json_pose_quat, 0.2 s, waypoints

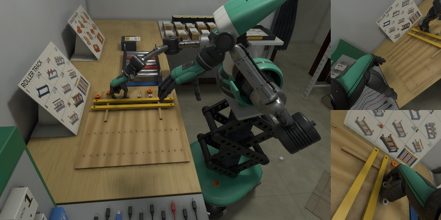R 655 -50 29, -1 1 -100, 99 -12 -1, 17, tips 15 25 124, 15 70 125, 6 44 74, -10 40 66, -22 39 60. L 419 344 302, 0 0 -100, -99 17 0, 96, tips 15 12 123, 21 -106 124, 4 -106 125, -13 -107 122, -28 -104 102. Base. Camera 550 924 710, -11 -78 -62, -99 11 4
{"right": {"position": [0.655, -0.050, 0.029], "rotation": [0.006, -0.749, -0.663, 0.001], "gripper": 0.017, "thumb": [0.015, 0.025, 0.124], "index": [0.015, 0.070, 0.125], "middle": [0.006, 0.044, 0.074], "ring": [-0.010, 0.040, 0.066], "little": [-0.022, 0.039, 0.060]}, "left": {"position": [0.419, 0.344, 0.302], "rotation": [0.001, -0.646, 0.763, 0.002], "gripper": 0.096, "thumb": [0.015, 0.012, 0.123], "index": [0.021, -0.106, 0.124], "middle": [0.004, -0.106, 0.125], "ring": [-0.013, -0.107, 0.122], "little": [-0.028, -0.104, 0.102]}, "base": [0.000, 0.000, 0.000]}

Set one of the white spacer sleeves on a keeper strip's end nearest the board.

{"right": {"position": [0.655, -0.049, 0.029], "gripper": 0.013, "thumb": [0.015, 0.028, 0.124], "index": [0.015, 0.066, 0.125], "little": [-0.021, 0.039, 0.060]}}
